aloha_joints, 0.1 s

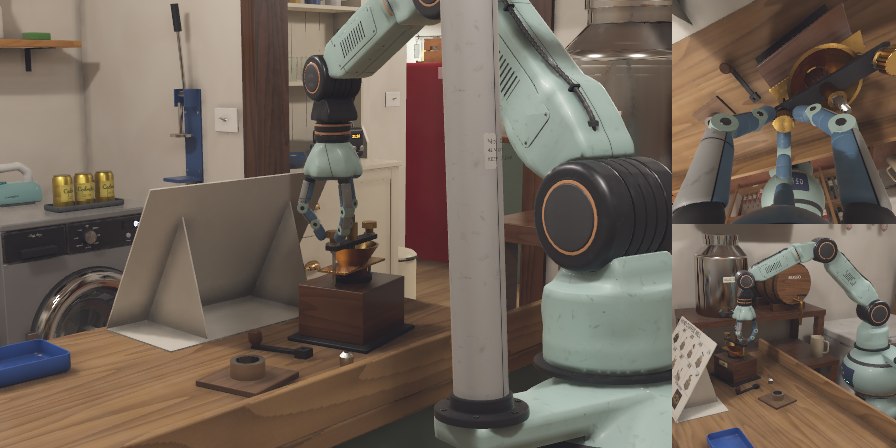R joints -4 34 78 -1 63 126, 579 34 191, 0 -1 -100, -52 -85 1, 24, tips 0 -20 147, 17 10 146, -17 10 147. Torso joints 312. Base. Camera -760 713 457, 88 -45 -17, -45 -89 -1
[-0.064, 0.596, 1.364, -0.020, 1.091, 2.192, 0.17, 0.000, -0.020, 0.147, 0.017, 0.010, 0.146, -0.017, 0.010, 0.147, 0.312, 0.000, 0.000, 0.000]

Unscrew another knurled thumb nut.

[-0.064, 0.597, 1.364, -0.020, 1.091, 2.191, 0.05, 0.000, -0.014, 0.145, 0.011, 0.007, 0.145, -0.010, 0.006, 0.144, 0.312, 0.000, 0.000, 0.000]
